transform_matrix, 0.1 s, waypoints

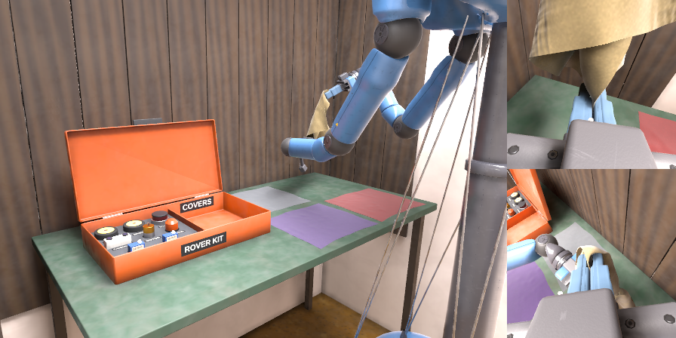R 613 -173 422, 45 74 -50, 85 -53 0, 5. L 618 -135 187, 17 -97 -17, -99 -17 0, 6. Base. Camera -450 1118 492, 75 -62 -24, -63 -77 1
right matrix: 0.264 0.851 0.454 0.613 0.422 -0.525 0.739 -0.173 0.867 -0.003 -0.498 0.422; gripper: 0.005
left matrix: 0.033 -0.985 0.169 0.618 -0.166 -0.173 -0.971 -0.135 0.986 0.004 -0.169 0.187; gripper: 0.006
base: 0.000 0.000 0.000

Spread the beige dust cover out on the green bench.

right gripper: 0.000
left matrix: 0.026 -0.985 0.172 0.619 -0.176 -0.174 -0.969 -0.135 0.984 -0.005 -0.177 0.187; gripper: 0.000
base: 0.001 0.000 0.000
